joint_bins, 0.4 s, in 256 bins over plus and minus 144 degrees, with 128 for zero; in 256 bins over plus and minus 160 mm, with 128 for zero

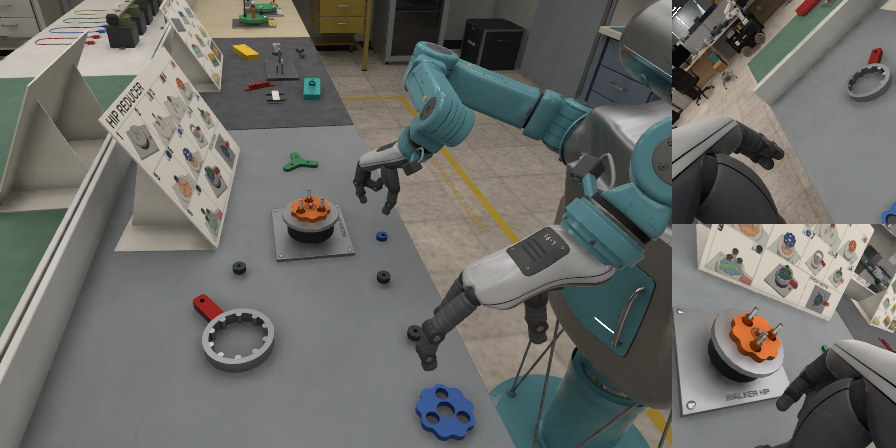R joints 122 38 -93 117 74 -114 124, 522 -207 937, 1 -1 -100, 62 -78 1, 24, tips 15 20 125, 15 72 126, 6 44 74. L joints 125 52 -72 111 80 -97 57, 540 232 1061, 1 0 -100, -100 0 -1, 96, tips 15 12 123, 21 -106 124, 4 -106 125. Torso joints 156. Base. Camera 750 490 1409, -18 -79 -58, -98 19 3

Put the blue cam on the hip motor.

131 127 120 132 130 133 136 51 128 130 128 128 128 128 128 128 128 128 128 128 128 128 128 128 255 128 128 128 128 128 128 128 128 128 128 128 128 128
